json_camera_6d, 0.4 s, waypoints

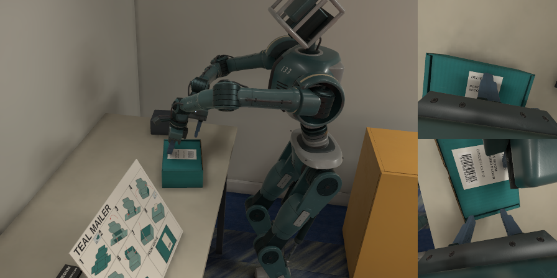R -86 -27 1804, -25 89 39, -97 -19 -18, 56. L -154 46 1723, -28 81 52, -4 -55 83, 0. Base. Camera 986, 3 -87 -49
{"right": {"position": [-0.086, -0.027, 1.804], "rotation": [0.086, 0.424, -0.902, -0.965, -0.189, -0.181], "gripper": 0.056}, "left": {"position": [-0.154, 0.046, 1.723], "rotation": [-0.960, -0.211, -0.186, -0.040, -0.551, 0.833], "gripper": 0.000}, "base": [0.000, 0.000, 0.000]}

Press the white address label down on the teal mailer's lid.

{"right": {"position": [-0.104, -0.001, 1.823], "rotation": [0.065, 0.453, -0.889, -0.998, 0.010, -0.068], "gripper": 0.056}, "left": {"position": [-0.154, 0.050, 1.724], "rotation": [-0.961, -0.207, -0.182, -0.038, -0.557, 0.830], "gripper": 0.000}, "base": [0.000, 0.000, 0.000]}
